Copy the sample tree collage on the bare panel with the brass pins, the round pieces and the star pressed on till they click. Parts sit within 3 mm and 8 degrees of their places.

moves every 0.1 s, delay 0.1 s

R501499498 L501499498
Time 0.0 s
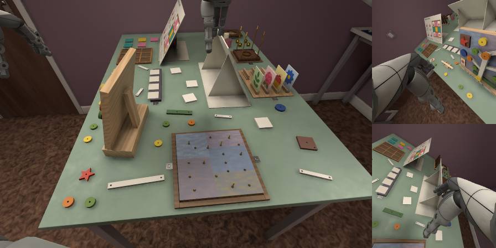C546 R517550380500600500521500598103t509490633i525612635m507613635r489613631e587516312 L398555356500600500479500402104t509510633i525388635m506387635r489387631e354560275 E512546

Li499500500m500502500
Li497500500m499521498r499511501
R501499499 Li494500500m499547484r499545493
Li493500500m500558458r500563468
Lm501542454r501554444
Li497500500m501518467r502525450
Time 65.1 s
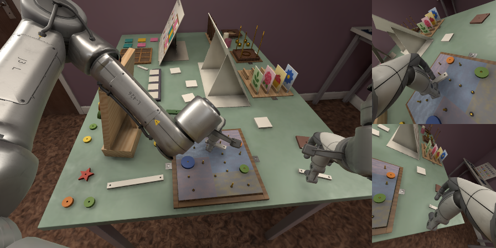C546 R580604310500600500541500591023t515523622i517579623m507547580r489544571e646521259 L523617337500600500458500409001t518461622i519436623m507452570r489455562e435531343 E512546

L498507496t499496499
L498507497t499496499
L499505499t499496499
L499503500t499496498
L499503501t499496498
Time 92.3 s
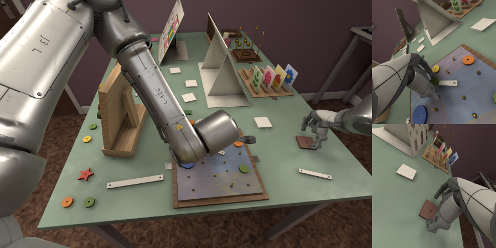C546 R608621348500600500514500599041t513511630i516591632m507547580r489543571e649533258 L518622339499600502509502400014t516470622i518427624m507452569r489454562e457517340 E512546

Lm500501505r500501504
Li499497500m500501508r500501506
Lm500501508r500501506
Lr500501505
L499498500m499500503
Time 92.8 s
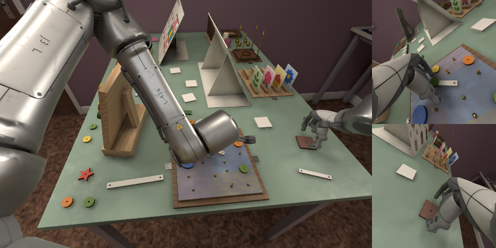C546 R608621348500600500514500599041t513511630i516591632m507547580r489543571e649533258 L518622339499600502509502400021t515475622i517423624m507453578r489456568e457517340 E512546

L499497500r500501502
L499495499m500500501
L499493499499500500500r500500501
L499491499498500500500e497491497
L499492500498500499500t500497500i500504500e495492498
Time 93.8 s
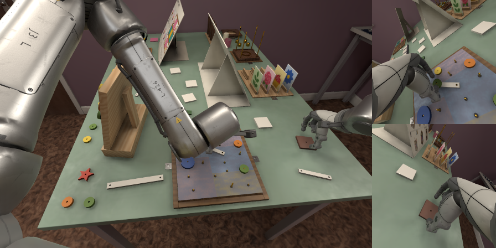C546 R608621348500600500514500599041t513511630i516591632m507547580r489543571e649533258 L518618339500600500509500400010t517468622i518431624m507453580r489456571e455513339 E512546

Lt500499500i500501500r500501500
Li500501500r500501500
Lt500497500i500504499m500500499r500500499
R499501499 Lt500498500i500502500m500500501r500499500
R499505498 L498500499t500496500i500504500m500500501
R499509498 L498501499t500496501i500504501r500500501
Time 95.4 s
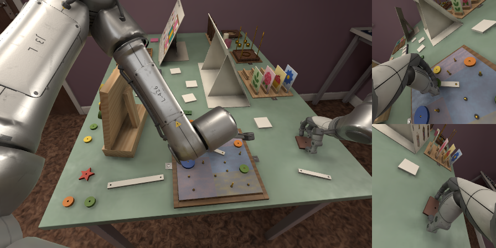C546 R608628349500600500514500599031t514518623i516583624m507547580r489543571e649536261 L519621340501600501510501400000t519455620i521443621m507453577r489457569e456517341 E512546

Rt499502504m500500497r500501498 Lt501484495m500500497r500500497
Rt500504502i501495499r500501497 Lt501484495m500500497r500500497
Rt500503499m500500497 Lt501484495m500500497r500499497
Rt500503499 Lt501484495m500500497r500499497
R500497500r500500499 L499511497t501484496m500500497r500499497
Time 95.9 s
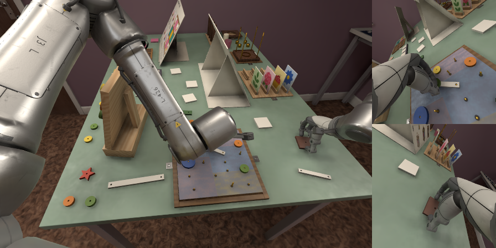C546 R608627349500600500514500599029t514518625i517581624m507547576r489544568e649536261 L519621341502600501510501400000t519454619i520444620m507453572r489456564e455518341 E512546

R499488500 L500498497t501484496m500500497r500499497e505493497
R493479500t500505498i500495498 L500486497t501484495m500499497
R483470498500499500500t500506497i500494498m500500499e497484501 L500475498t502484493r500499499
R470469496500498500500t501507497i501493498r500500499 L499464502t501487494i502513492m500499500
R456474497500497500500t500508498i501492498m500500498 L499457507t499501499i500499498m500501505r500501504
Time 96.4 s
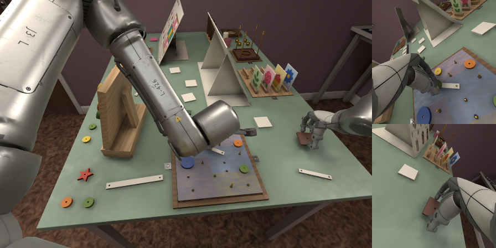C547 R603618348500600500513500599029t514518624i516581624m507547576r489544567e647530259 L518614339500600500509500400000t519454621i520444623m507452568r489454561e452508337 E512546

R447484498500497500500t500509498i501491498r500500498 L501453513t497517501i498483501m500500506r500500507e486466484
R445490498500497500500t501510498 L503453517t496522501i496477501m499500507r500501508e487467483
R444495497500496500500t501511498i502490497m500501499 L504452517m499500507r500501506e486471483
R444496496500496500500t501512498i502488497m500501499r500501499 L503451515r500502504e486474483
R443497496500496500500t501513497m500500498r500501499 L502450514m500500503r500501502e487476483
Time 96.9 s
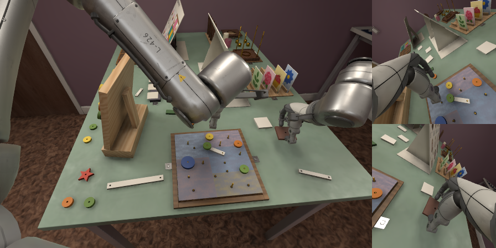C546 R574612346500600500507500600030t514518623i517581624m507548573r489544565e640529275 L520588347500600500509500400023t515476622i517422623m506453579r489456570e445492328 E512546

R443498497500497500500t501513497i502487496r500501499 L502450513e489478483
R443499497500497500500t501514497i502486496r500500499 L502451513e491481484
R444499497500496500500t501515497i502485495m500500499r500500499 L502451514
R444499497500496500500t501516497i501484495m500501499r500500499 L502450514
R444499497500496500500t501517496m500501498r500501499 L502451513
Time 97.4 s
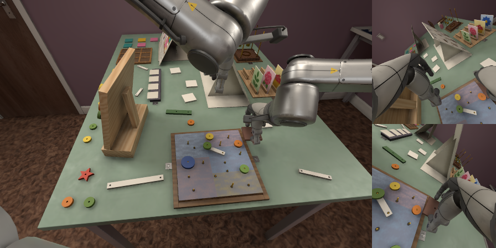C546 R548612345500600500501500600029t514518623i517581624m507547572r489545564e623531295 L522565354500600500509500400024t515477622i517421623m506453580r489457571e439481319 E512546

R444500496500497500500t501518496i502483494r500501499e456502535 L502454512
R444500496500497500500t502519496i503482494r500500499 L502460510
R444499496501497500500t501520496i503481494m500500499r500500499 L501468507
R445500497500497500500t501520495i503480493m500500499r500500498 L501478505e503495494
R449501497500497500500t502521495 L501486503
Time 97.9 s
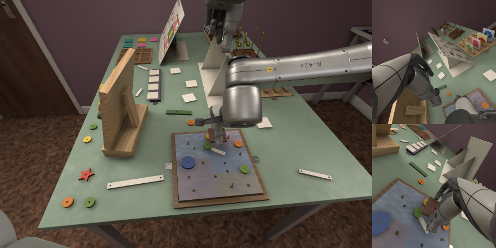C546 R516612344500600500495500600030t514518624i517581624m507548569r489546562e599532311 L523543360500600500509500400024t515477622i517421623m506453580r489457571e438477314 E512546

R456502497500497501500t502522494i504479492m500500499 L500493501
R467504497501498501500t502522494r500501499
R479505498501498500500t502522494i503479492 L501499499
R489505498t502521494m500501499
Rt502521495 L501499498
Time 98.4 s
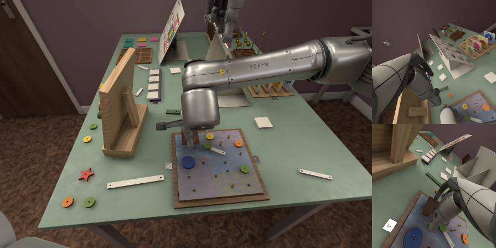C547 R501614343501600500491500600030t514518623i517581624m507548569r489547560e585535317 L523541361500600500509500400024t515477622i517421623m506453580r489457571e439476314 E512546

R500501499t502522495
Rt502522495
Rt502522494
Rt502522494
Rt502522494
Rt502522494
Rt502522494
Rt502522494
Rt502522494
Rt502522494
Rt502522494
R501500499t502522494 L501499499
Rt502522494
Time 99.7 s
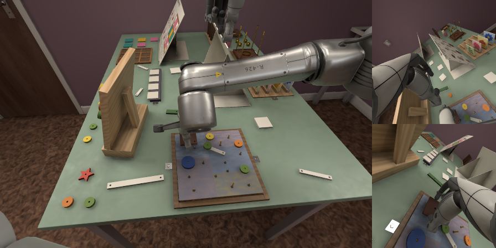C547 R501615343500600500491500600030t514518624i516581624m507549568r489547560e585535317 L523541361500600500509500400024t515477622i517421623m506453580r489457571e439476314 E512546

Rt502522494
Rt502522495
Rt502522495
R500499499500500501500t502522495
R500503499499499503500t502522494
R501506499498499505500t502522494
R501506499498499504500t502522494
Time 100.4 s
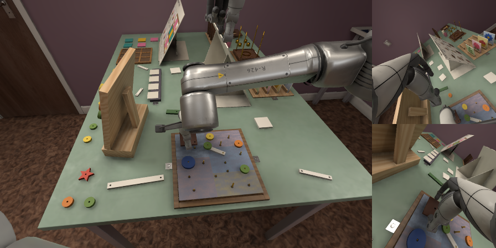C547 R501617343496600498490501599030t514518624i516581624m507549568r489547560e588537316 L523541361500600500509500400024t515477622i517421623m506453580r489457571e439476314 E512546

R501504499t502522494
R500503499t502522494 L500499498
R500503500t502522495
R500504500t502522495
R500505500t502522495
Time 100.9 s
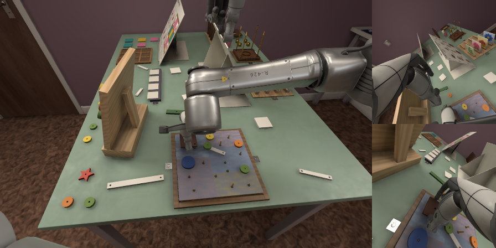C546 R501619343495600498490502599030t514518624i516581624m507549568r489547560e588539316 L523541361500600500509500400024t515477622i517421623m506453580r489457571e439476314 E512546

R500505499t502522494
R500505499t502522494
R500505499t502522494
R500504499t502522494
R500502498t502522494
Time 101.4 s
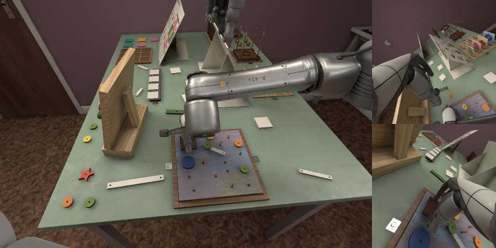C547 R501622343495600498490502599030t514518624i516581624m507549568r489547560e588541316 L523541361500600500509500400024t515477622i517421623m506453580r489457571e439476314 E512546

Rt502522494
Rt502522495
Rt502522495
Rt501516497i503484495
Rt500506499i501494499
R500498499t500499500i500501500
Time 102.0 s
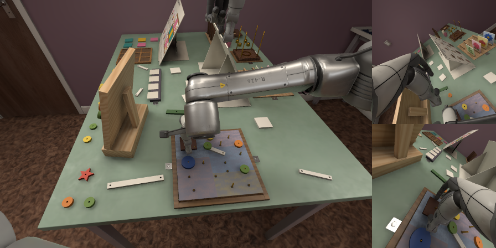C547 R501622343495600498490502599030t514518624i517581624m507549568r489547560e588541316 L523541361500600500509500400024t515477622i517421623m506453580r489457571e439476313 E512546

R500497499t500499501
R500495499t499498502i499501500
R500494499501500497500t499497503i499504502m500499502r500499502
R500491499502500495500t499495504i500507506m500498507r500498506
R500485497502500496500t499495504i500507506m500498508r500497507
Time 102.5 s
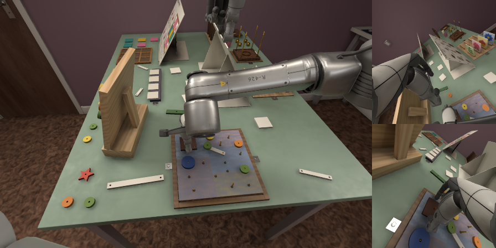C547 R501620343498600499490501599034t514516626i516584625m507548569r489546561e586539317 L523541361500600500509500400024t515477622i517421623m506453580r489457571e439476314 E512546

R503480494t500501500i500497497m500499510r500498509
R512477488500502500500t502508494i500495495
R521477480500503500500t502507493i500495495
R525474477500504500500i501496498
R525470477500504500500t500499498i501495499
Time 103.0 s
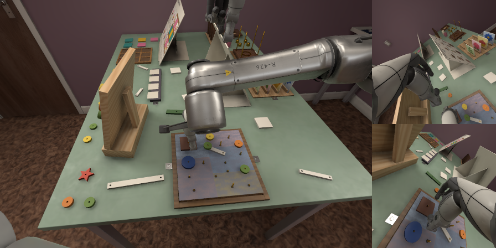C547 R507610337500600501492499600028t515520623i516583624m507547580r489544571e592530313 L523541361500600500509500400024t515477622i517421623m506453580r489457571e439476313 E512546

R524468478500503499500t500499500
R522468478499503499500t500501500
R520470479499503500500t501503500
R518473482t500502500i500498500
R514479486499502499500t500507499i501492498m500500497r500500498
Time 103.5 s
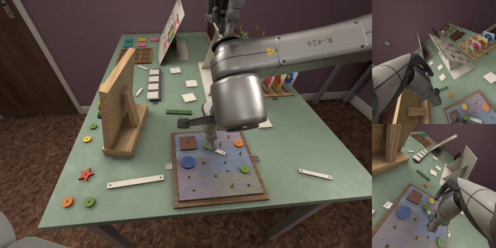C546 R519593326499600501498499600025t515521622i517578623m507547580r489544571e603519305 L523541361500600500509500400024t515477622i517421623m506453580r489457571e439476314 E512546

R510485490t500502500i499501500m499500500r500499500
R505492494i499503501m500500501
R501497497500501500500i499505501r500500501
hold
hold
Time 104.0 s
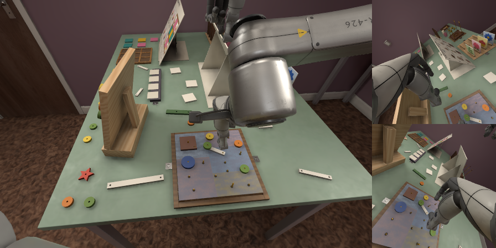C546 R522589323500600500500500600023t515523622i517578623m507547580r489543571e605516303 L523541361500600500509500400024t515477622i517421623m506453580r489457571e439476314 E512546

hold
B499503500
B496508499
B493514498
B489520497
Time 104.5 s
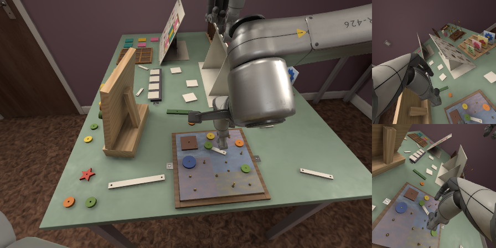C547 R522589323500600500500500600023t515523622i517579623m507547581r489543571e604515303 L523542360500600500509500400024t515477622i517421623m506453580r489457571e438476313 E512546

B486527497
B484533496
B482537496
B479542495
B477547495
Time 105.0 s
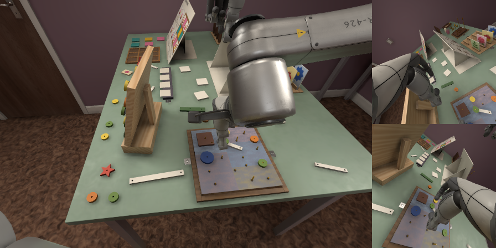C547 R522589323500600500500500600023t515523622i517579623m507547581r489543571e605515303 L523541361500600500509500400024t515477622i517421623m506453580r489457571e438476313 E512546

B474552494
B473555494
B471558493
B470561493
B468564492
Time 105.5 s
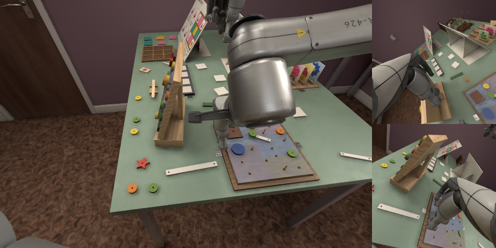C547 R522589323500600500500500600023t515523622i517579623m507547581r489543571e605516303 L523541361500600500509500400024t515477622i517421623m506453580r489457571e438476314 E512546

B467566492
B466567492
B466568492
B467568492
B467568492
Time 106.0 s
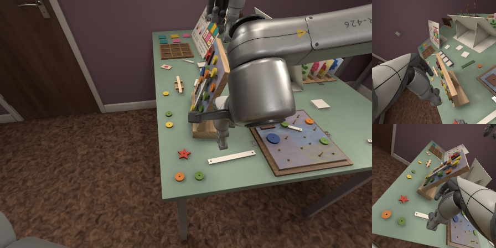C546 R522589324500600500500500600023t515523622i517579623m507547581r489543571e605516303 L523541361500600500509500400024t515477622i517421623m506453580r489457571e439476314 E512546

B467567492
B467566492
B468564493
B469562493
B471558493
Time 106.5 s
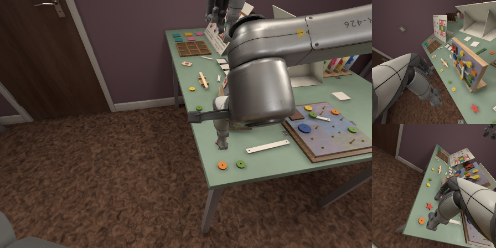C546 R522589324500600500500500600023t515523622i517579623m507547581r489543571e606516303 L523541361500600500509500400024t515477622i517421623m506453580r489457571e439476314 E512546

B473555493
B475551494
B477547495
B479541496
B482536496
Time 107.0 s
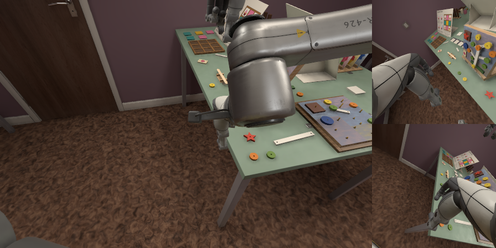C546 R522589324500600500500500600023t515523622i517579623m507547581r489543571e608516304 L524541361500600500509500400024t515477622i517421623m506453580r489457571e441476314 E512546

B484531496
B487526497
B490520498
B493514498
B496508499
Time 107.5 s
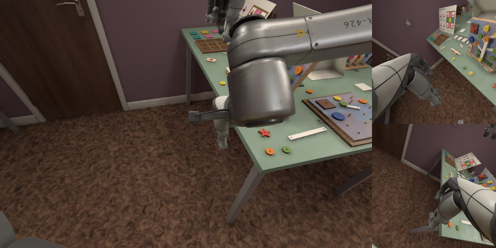C546 R522589324500600500500500600023t515523622i517579623m507547581r489543571e606516303 L524541361500600500509500400024t515477622i517421623m506453580r489457571e440476314 E512546

hold
hold
hold
hold
hold
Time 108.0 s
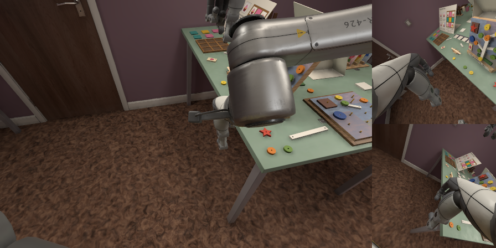C547 R522589323500600500500500600023t515523622i517579623m507547581r489543571e605516303 L523541361500600500509500400024t515477622i517421623m506453580r489457571e438476314 E512546

hold
B502502499
B507504498
B513508496
B519511494
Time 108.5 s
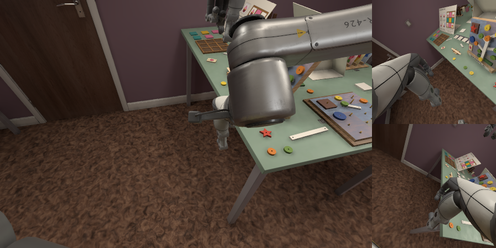C546 R522589324500600501500499600023t515523622i517579623m507547581r489543571e605516304 L523541361500600500509500400024t515477622i517421623m506453580r489457571e439476315 E512546

B525515492
B531518490
B535521488
B540524487
B544526486
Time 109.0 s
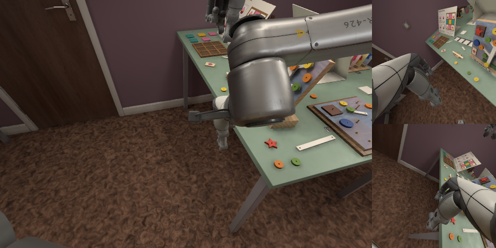C546 R522589324500600500500500600023t515523622i517579623m507547581r489543571e605516303 L523541361500600500509500400024t515477622i517421623m506453580r489457571e439476314 E512546

B548528485
B551530484
B554532483
B557534481
B558534481
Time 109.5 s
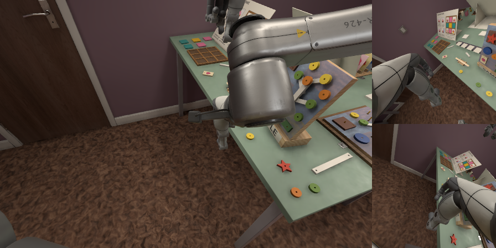C546 R522589324500600500500500600023t515523622i517579623m507547581r489543571e606516301 L523541361500600500509500400024t515477622i517421623m506453580r489457571e439476310 E512546

B559535481
B561535481
B560535480
B560535481
B558534481
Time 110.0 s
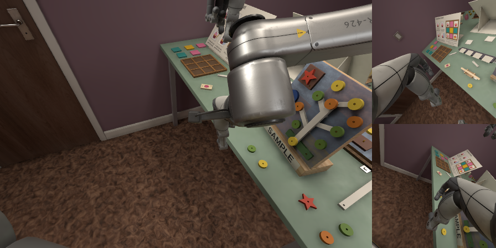C547 R522589323500600500500500600023t515523622i517579623m507547581r489543571e605516303 L523541361500600500509500400024t515477622i517421623m506453580r489457571e439476314 E512546

B557533482
B554532483
B551531483
B547528484
B544526486
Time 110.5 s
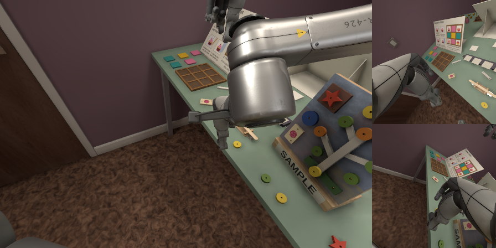C547 R522589323500600500500500600023t515523622i517579623m507547581r489543571e606515303 L523541360500600500509500400024t515477622i517421623m506453580r489457571e439476313 E512546

B540523488
B535521489
B530518490
B524515492
B519511494
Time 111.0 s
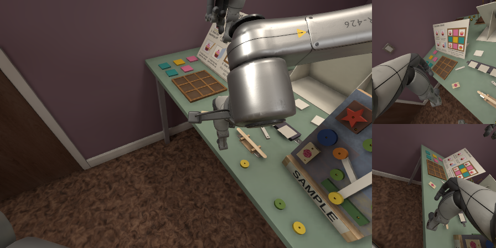C547 R522589323500600500500500600023t515523622i517579623m507547581r489543571e605515302 L523541360500600500509500400024t515477622i517421623m506453580r489457571e439476313 E512546

B513508496
B508504497
hold
hold
hold
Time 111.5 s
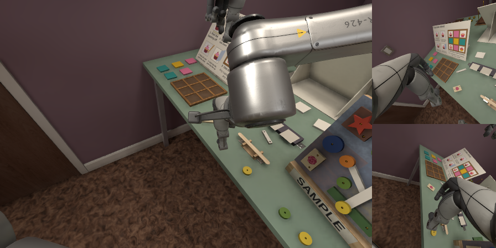C547 R522589323500600500500500600023t515523622i517579623m507547581r489543571e605515303 L523541360500600500509500400024t515477622i517421623m506453580r489457571e439476313 E512546

hold
hold
E499500
E485499
E457496
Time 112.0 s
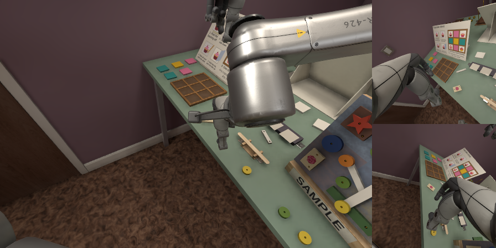C546 R519589324500600500498500600023t515523622i517579623m507547581r489543571e603516306 L520541361500600500512500401024t515477622i517421623m506453580r489457571e436476312 E511546

E422493
E391490
E372489
E368489
E381490
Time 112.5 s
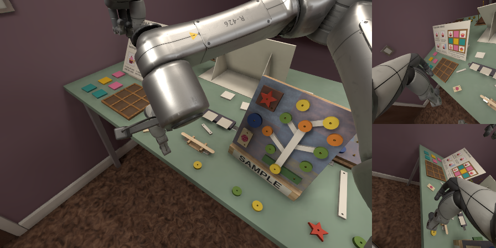C543 R464590318500600500443500582023t515523622i517579623m507547581r489543571e544517348 L444543349500600500564500423024t515477622i517421623m506453580r489457571e401477262 E478543

E410492
hold
hold
hold
hold
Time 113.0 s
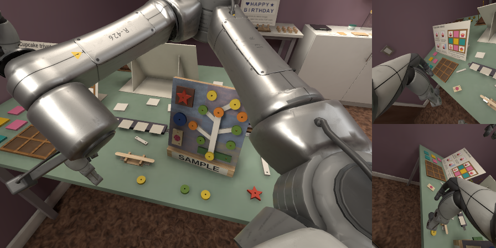C542 R443590306500600500425500566023t515523622i517579623m507547581r489543571e514517355 L417543331500600500581500441024t515477622i517421623m506453580r489457571e396478237 E464542

hold
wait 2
Re501497499
Re501483494
Re501471488
Re500465484
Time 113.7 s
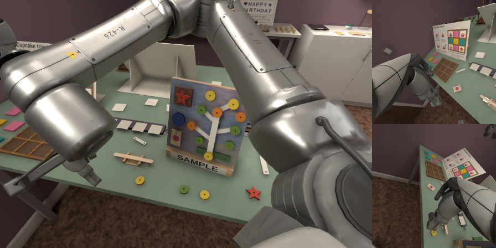C542 R443591306500600500425500566023t515523622i517579623m507547581r489543571e513510352 L416543331500600500581500441024t515477622i517421623m506453580r489457571e396477237 E464542

Re500466482
Re500470483
hold
hold
hold
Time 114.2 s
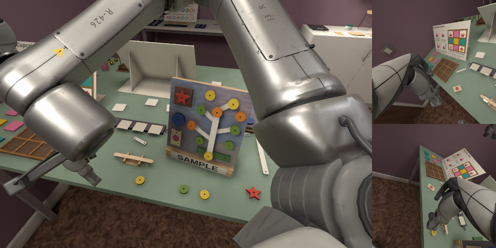C542 R443590306500600500425500566023t515523622i517579623m507547581r489543571e513499346 L416543331500600500581500441024t515477622i517421623m506453580r489457571e396478237 E464542

R486501495500506500500t500497500i500502500 L488507491500501500500
R471503492500511500500i500503500 L474515481500503500500
R458508494500510499500e458509485 L462521475500503500500
R456514502500507499500e464514489 L460522474500503500500
R464521516500508500500t500499500 L463522475500503500500
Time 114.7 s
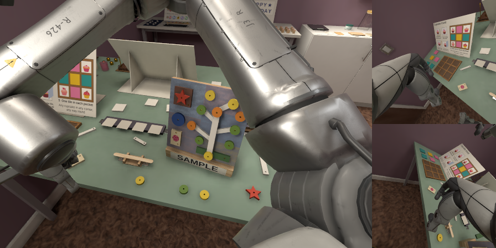C542 R429594305501600500435501576027t515520622i517582623m507547581r489543571e499502341 L403551323500600500579500438024t515477622i517421623m506453580r489457571e385483227 E464542

R474526529501511501500 L466522475500503500500
R479527536501510502500 L465522475500503500500e476519469
R479525539500506501500 L464520475500503500500e479518468
R479523540500502501500 L463517474500503500500e480519467
R479521541501499501500 L462514474500503500500e482520467
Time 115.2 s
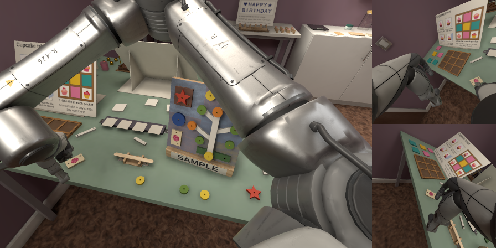C542 R415607322501600499445501583028t515520622i517582623m507547581r489543571e492515343 L384562310500600500575500434024t515477622i517421623m506453580r489457571e373493209 E464542

R479521540501496501500 L467514478e486518471
R480522540500494501500 L474514482500502500500e490516478
R483522535500493501500 L485513489
R487521528501493502500 L494512495
R493517518501493502500 L499508498
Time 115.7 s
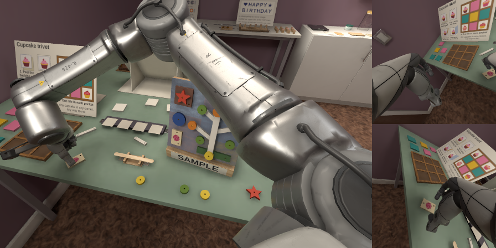C542 R404620341501600500436501577028t515520622i517582623m507547581r489543571e493526348 L372570302501600500573500432024t515477622i517421623m506453580r489457571e368499198 E464542

R497513510500494501500
R500508504 L501500499
hold
R501501500
hold
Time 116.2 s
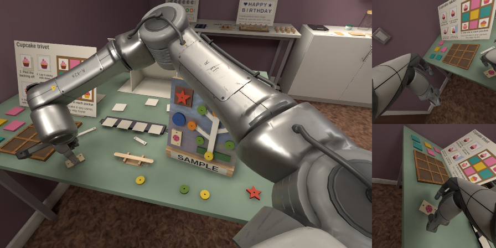C542 R403623343500600500433501574028t515520622i517582623m507547581r489543571e493530349 L371571302501600500573500432024t515477622i517421623m506453580r489457571e367500198 E464542

L502499500
hold
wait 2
R502507499
R503515499
R502517500
